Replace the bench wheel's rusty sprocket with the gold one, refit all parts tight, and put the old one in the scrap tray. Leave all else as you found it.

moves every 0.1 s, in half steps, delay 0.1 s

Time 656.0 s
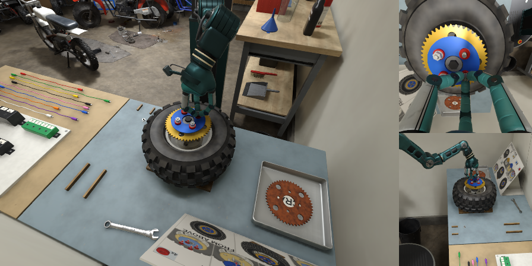C550 R499598354501600500585499553007t500488651i510506651m490506652e509552430

R500498500502610501500
R500498500500610500500
R500498500500604500500
R500496500502578501500
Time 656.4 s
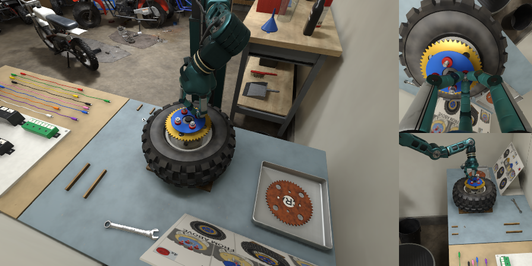C550 R499598354501600500596499473007t500488651i510506652m490506652e511540417

R500496500502550501500
R500496500500528500500
R499496502500514500500
R499496502500506500500
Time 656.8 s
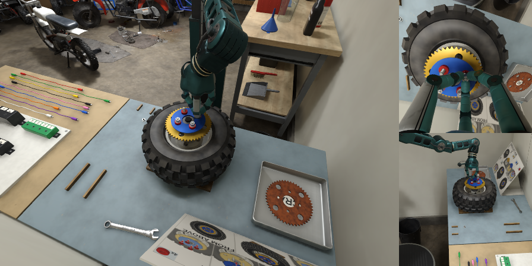C550 R499598354500600500581500442007t500488651i510506652m490506652e510527409

hold
hold
R500498500500496500500t500509496i488493493m512493493
R500498500500490500500t500501500i499500500m501500500
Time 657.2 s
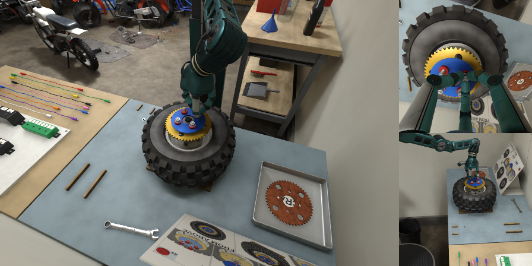C550 R499598354500600500580500441007t500488651i510506652m490506652e510526408

R500498500500478500500t500499500i501500500m499500500
R500500500500464500500t500499499i501501499m499501499
R500500500500434500500t500498499i501501499m499501499
R502500501500408500500t500498500i502501500m498501500
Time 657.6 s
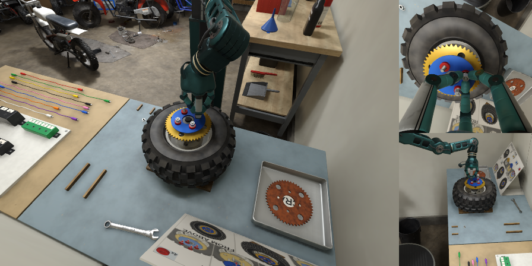C550 R499598354500600500592500460012t500486652i513507652m488507652e511531411

R500502503498396499500t500495500i504502500m495503500
R500502503498394499500t500494500i504503500
R499500502500394500500t500496500m496502500
R499500502500392500500t500499501
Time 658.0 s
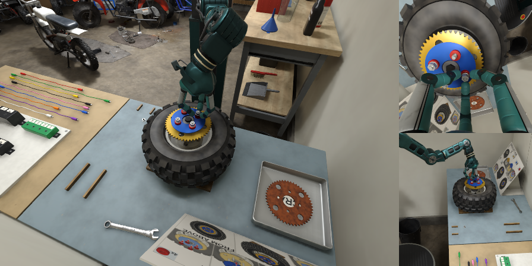C550 R500598354501600500593499537022t500480652i517510652m484509652e511547425

R499500502500394500500
R499500502497398500500
R497500500497422500500
R498500499500450500500
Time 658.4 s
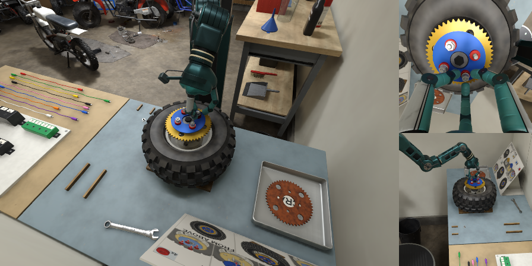C550 R499598355500600500540500592024t500480652i518510652m483510652e507555434

R500500500501472498500
R500502500500486500500
hold
hold
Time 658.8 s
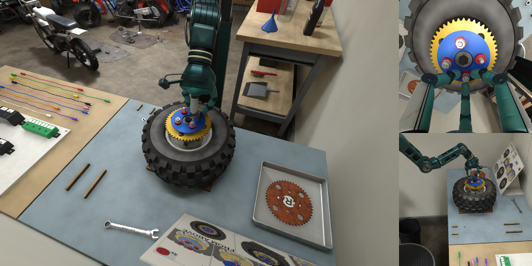C550 R499598354499600500521500598024t500480652i518510652m483510652e505556435

hold
R499498502500502497500t500505500i496498500m504498500
R500498500501504498500
R500500500500504500500t500505500i496498500
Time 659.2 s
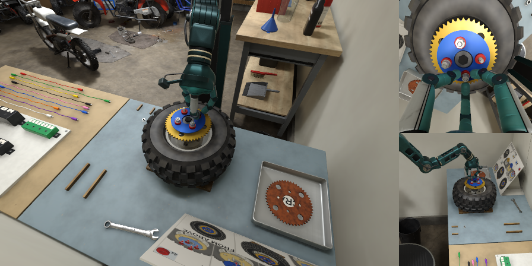C550 R499598354500600500523500597020t500482653i516509652m484509652e505556436

R500500500500504500500t500505500i496498500m504498500
R500500500500506500500t500505500i496498500m504498500
R502500501500506500500t500501500i496498500m504498500
R502500501500512500500t500502499i499500499m501499499
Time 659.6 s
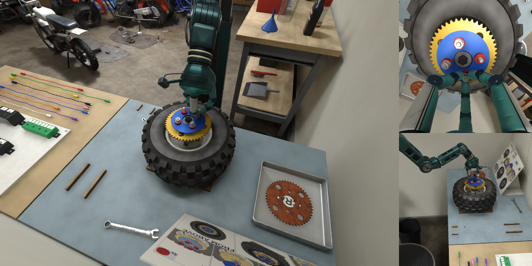C550 R499598354500600500526500597012t500487653i513507653m487507653e505556435

R499500502500526500500t500509495i490494494m510495494
R500502500500560500500t500516492i483490489m517490489
R502500501502592501500
R502498501502606501500t500515492i484491490m517490489
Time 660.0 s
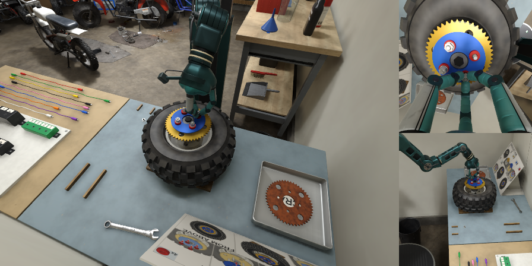C550 R499598354501600500557500582008t500488652i510506651m489506652e507555434

R502500501500608500500t500517490i482489488m519489487
R500498500500608500500t500518489i480488486m521487485
R501498498502610501500t500519489i479488485m522487485
R501498498502610501500
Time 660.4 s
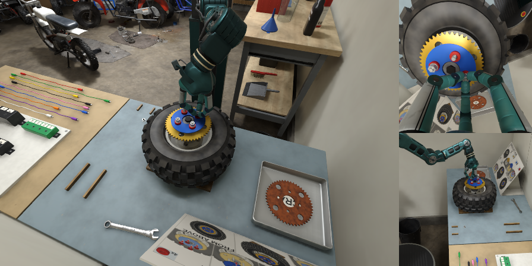C550 R499598354501600500599499514007t500489652i510506651m489506651e511547425

R501498498502604501500
R500498500502578501500
R500498500500550500500
R500496500500530497500t500516491i482489488m519489488
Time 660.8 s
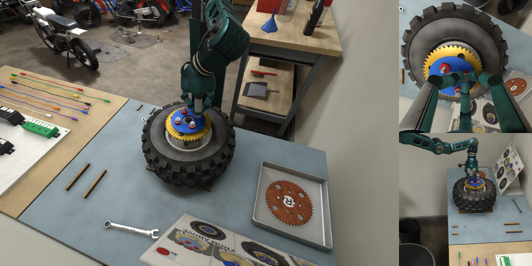C550 R499598355499600500586501449007t500489652i510506651m489506651e511531411

R500496500501514498500t500513493i486491491m515491491
R500498500500506500500i486491491
Rm515490490
Rm515490490
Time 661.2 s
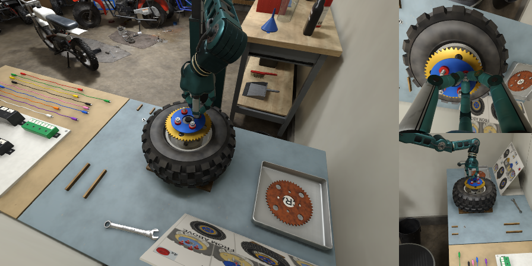C550 R499598355500600500580500440008t500488652i511506651m489506652e510526408

hold
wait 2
R501496498
hold
hold
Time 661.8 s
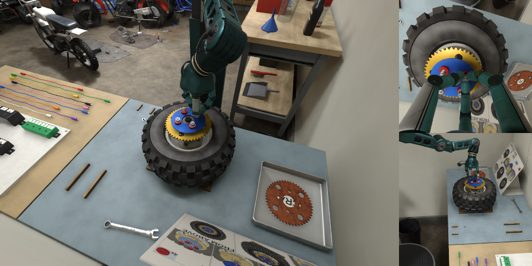C550 R499598355500600500580500440008t500488652i510506651m489506652e510526408

R500496497500496500500t500510495i489493494m511492493
R500498497500490500500t500504498i496498498m504497498
R501498498500478500500t500499500i500500499m499500500
R500498500498464499500t500499500i501500500m499501500
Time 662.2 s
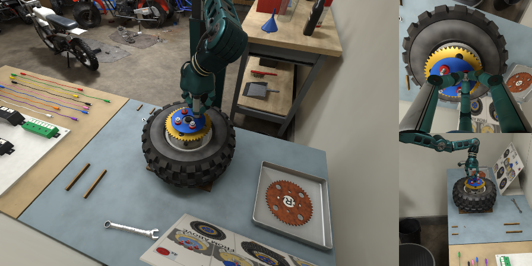C550 R499598354500600500583500445009t500487652i512507652m489506652e510526409

R500500500498434499500t500499500i501501500m498501500
R500502500500408500500t500498500i501501500m498501500
R502502501500396500500t500495499i504502499m496503500
R500500503500394500500t500494499i505503499
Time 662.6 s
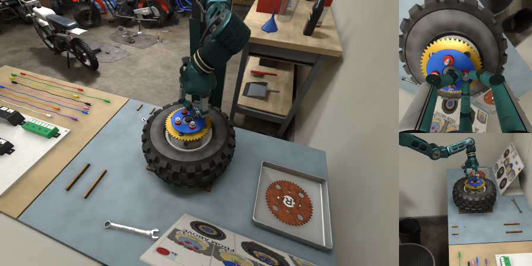C550 R500598354501600500600499497015t500484653i514508652m487508652e511540418

R499500502499394502500i504502500m497502500
R497502500499392502500t500499500i502501501m498501501
R499502502500392500500i500500501
R499500502498398499500
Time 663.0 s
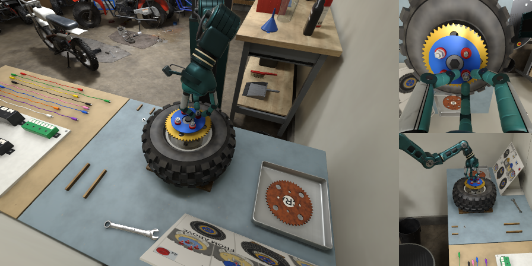C550 R500598354500600501570499571024t500479652i518510652m483510652e509552430

R497500500498424499500
R499500502500450500500
R500500500500472500500
R500502500498486499500
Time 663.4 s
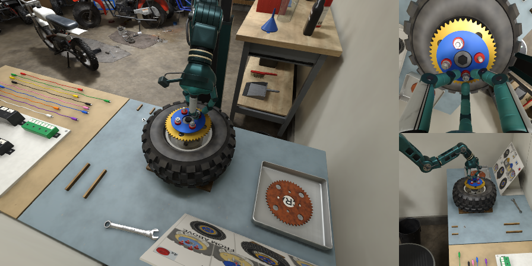C550 R499597354500600500525500597023t500480652i517510652m483510653e505556435

hold
hold
hold
hold
hold
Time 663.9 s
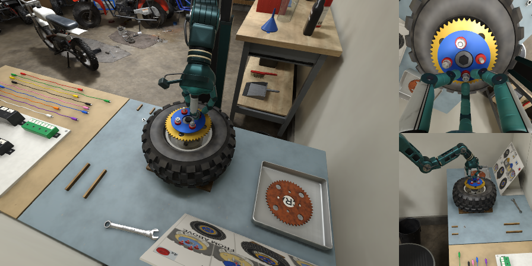C550 R499598354500600500522500598023t500480652i517510652m483510653e505556436

R502500501
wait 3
R500502500502502501500t500504501i496498500m505497500
R498502499502504501500
R498500499500504500500t500505500i496498500m505497500
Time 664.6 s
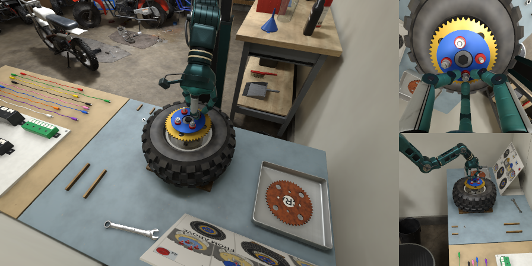C550 R499598354500600500523500597019t500482653i516509653m485509653e505556436

R499500502500504500500t500506500i496497500m505497500
R499500502500504500500t500506500i496497500m501499500
R500500500500506500500t500501500i495497500
R500500500500512500500t500505497i495497497m508495496
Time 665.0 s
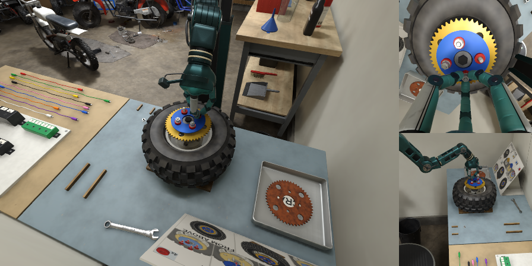C550 R499598354500600500526500597012t500487654i512507653m487507654e505556435

R500500500500526500500t500511493i486492491m517490490
R500500500500560500500t500515492i483490488m520488487
R500500500500592500500m519489488
R500498500500606500500i483490489m519489488
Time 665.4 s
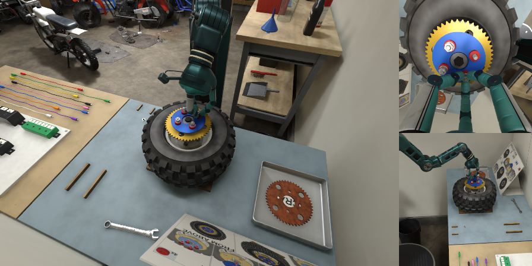C550 R499598354500600500557500582008t500488652i511506652m489506653e507555434

R500498500502608501500t500516491i481489487m521487485
R500498500502608501500t500518490i479488485m523486484
R501498498500610500500t500519489i478487484m524486482
R501498498500610500500m524486483
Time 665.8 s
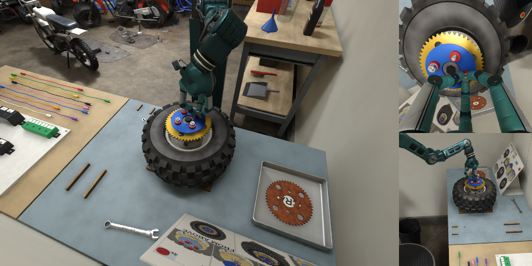C550 R499598354501600500599499514007t500488652i510506652m489506652e511547424

R501498498502604501500
R500498500502578501500
R500498500500550500500
R500496500500528500500t500516491i481489487m521487486
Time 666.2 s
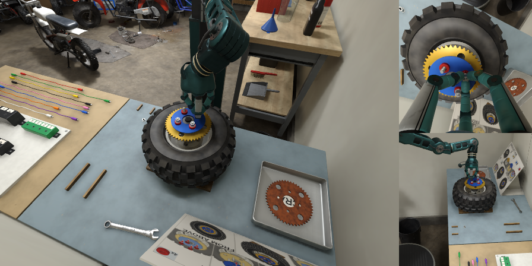C550 R499598354500600500586500449007t500489652i510506652m490506652e511531411

R500496500500514500500t500513493i484491490m517490489
hold
hold
R500498500m517489489
